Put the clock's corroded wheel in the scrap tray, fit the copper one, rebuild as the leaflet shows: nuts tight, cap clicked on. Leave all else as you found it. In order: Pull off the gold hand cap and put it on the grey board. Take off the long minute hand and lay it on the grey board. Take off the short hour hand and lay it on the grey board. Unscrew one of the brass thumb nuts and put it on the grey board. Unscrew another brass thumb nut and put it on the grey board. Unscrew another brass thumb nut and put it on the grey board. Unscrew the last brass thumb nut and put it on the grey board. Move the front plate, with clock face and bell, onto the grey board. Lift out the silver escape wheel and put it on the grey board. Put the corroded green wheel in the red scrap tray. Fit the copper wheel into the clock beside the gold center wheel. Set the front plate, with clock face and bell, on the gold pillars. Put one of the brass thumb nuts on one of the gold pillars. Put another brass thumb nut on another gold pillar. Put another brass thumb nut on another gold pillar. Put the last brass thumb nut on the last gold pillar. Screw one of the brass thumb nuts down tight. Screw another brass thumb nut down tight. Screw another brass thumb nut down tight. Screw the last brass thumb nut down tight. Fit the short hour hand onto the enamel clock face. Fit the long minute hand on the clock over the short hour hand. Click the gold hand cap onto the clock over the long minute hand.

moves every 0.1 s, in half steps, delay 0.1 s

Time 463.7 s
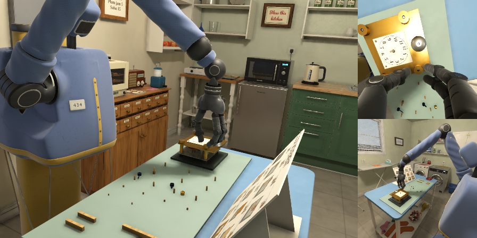C515 R535584508500600500571500429030t500473677i515526678m485526678e437435493

R499514503e514516477
R499506503e509510485
R499500503
hold
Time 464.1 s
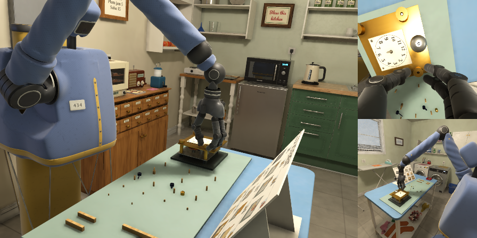C515 R535587508500600500571500429030t500473677i515526678m485526678e439437488

Rt500505500i500496500m500495500
Ri500495500m500494500
Rt500505500i500495500
Rt500505500i500495500m500494500
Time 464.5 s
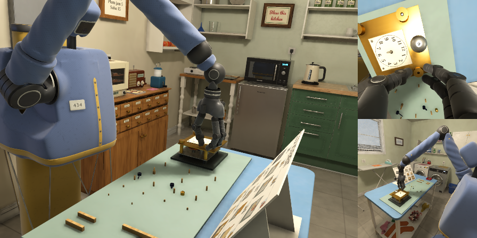C515 R535587508500600500571500429022t500477677i515522678m485521678e439437488

Rt500505500i500495500m500494500
Rt500505500i500495500m500494500
Rt500500499i500494500m500498500
Rt500503499i500498499m500497499
Rt500507497i500496498m500495498
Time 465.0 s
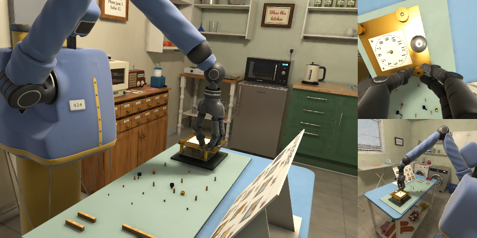C515 R535587508500600500571500429015t500480677i515518679m485517679e439437488

Rt500510496i500495497m500494497
Rt500509497
Rt500509497i500494498m500494498
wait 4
R501496502
hold
hold
R502498503499544498500e510516460
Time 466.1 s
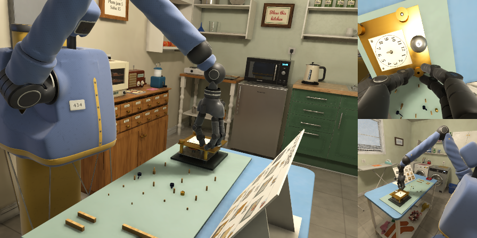C515 R535587508500600500571500429013t500481677i515517678m485516678e439437488

R502498503499588498500
R501498502500606500500
R502498503498608501500
R502498503498608501500
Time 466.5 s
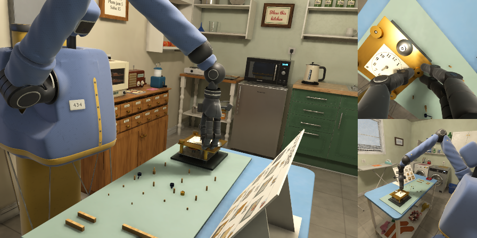C515 R536587509500600500506500400013t500481677i515517678m485516678e441443475

R501498502497606499500e514530455
R503498501497606499500
R501498502498606501500
R500498500500606500500e516534457
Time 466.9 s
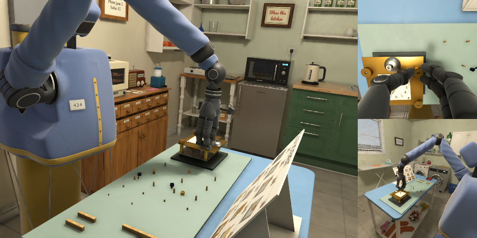C515 R536587509500600500433500426013t500481677i515517678m485516678e444449465

R500496500498606501500
R500496500498606501500
R500498500497604499500
R498496501497600499500e514534470
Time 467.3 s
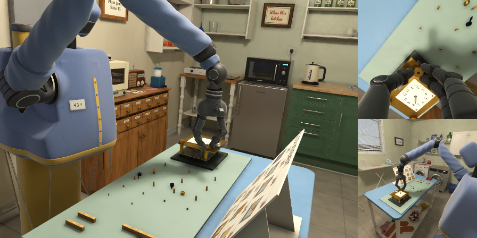C515 R536587508500600500400500495013t500481677i515517678m485516678e446456456

R498496501498602501500
R498496501498602501500e514536470
R498498501498602501500
R497496502500600500500e512534474
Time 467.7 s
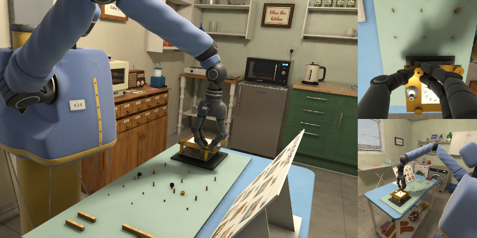C515 R536587508500600500425500566013t500481677i515517678m485516678e449464449

R497496502500600500500
R498496504498602501500
R498496504498600501500e515534479
R498498504498598501500
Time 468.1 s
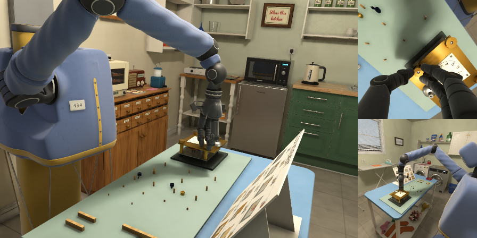C515 R536587507500600501490499600013t500481677i515517678m485516678e450471443

R498496504500598500500e512532481
R499496506500598500500
R499496506498596501500
R499496506498596501500e511528488
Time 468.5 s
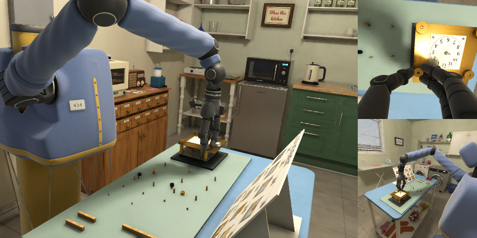C515 R535587507500600501552499586013t500481677i515517678m485515678e452476440

R499496506499596498500t500507497i500496498m500495498
R499496506499598498500t500503499i500498499m500498499
R500496504500596500500t500499500i500501500m500501500e512528490
R500496504500572500500t500498500i500502500m500502500
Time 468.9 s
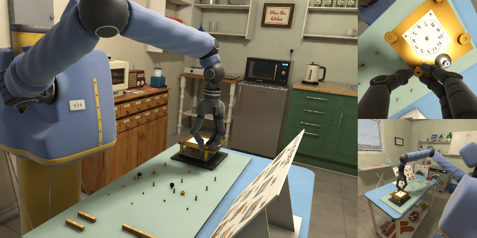C515 R535587508500600500598499521014t500480677i515517678m485516678e454483436

R500492504500528500500t500497500i500504500m500503500e499492506
R499492503500480500500t500497500i500505500m500504500e489462521
R499492503500440500500t500495499i500506500m500507499e486456523
R499494503500418500500t500497499i500504500e488466519
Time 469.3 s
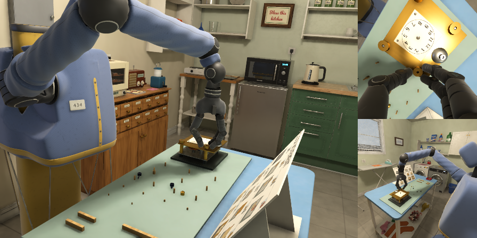C515 R535586508500600500598500520021t500477677i515521678m485519678e453479438

R500498500500408500500m500504500
R500498500500404500500e492476514
R501498502500402500500
R499496503500402500500e492472521
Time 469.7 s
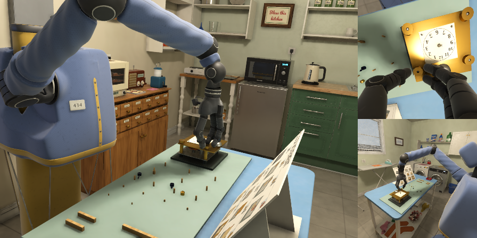C515 R536586508500600500554500584028t500474676i515524678m485524678e450471443

R501498502500406500500
R501496502500412500500
R501498502501414502500
R501498502503410501500
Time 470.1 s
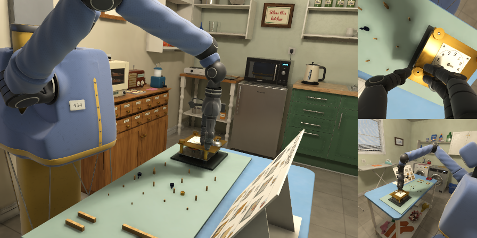C515 R536586508500600500489500599028t500474676i515524678m485524678e449465447

R500498504502404499500
R500498504500400500500
R500498504500400500500e494470532
R500498504500402500500
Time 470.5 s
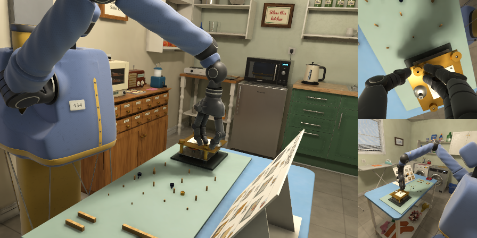C515 R536586508499600500425499566028t500474676i515524678m485524678e447460453

R499496503502398499500e491468534
R499498503502396499500
R499496503502396499500
R500498504500396500500e492470540
